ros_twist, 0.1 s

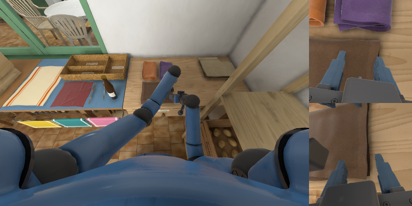R 542 -145 861, 66 22 -72, 16 -97 -16, 52. L 686 -108 866, 50 3 -87, -11 -99 -10, 52. Base. Head 0 58. Camera 99 0 1483, 53 0 -85, 0 -100 0

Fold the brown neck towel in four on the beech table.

right_twist: {linear: {x: 0.009, y: 0.014, z: -0.051}, angular: {x: 0.00, y: 0.00, z: 0.00}}
right_gripper: {position: 0.052}
left_twist: {linear: {x: 0.015, y: -0.071, z: -0.066}, angular: {x: 0.13, y: 0.00, z: 0.01}}
left_gripper: {position: 0.052}
cmd_vel: {linear: {x: 0.000, y: 0.000}, angular: {z: 0.00}}
head: {pan: 0.00, tilt: 0.00}
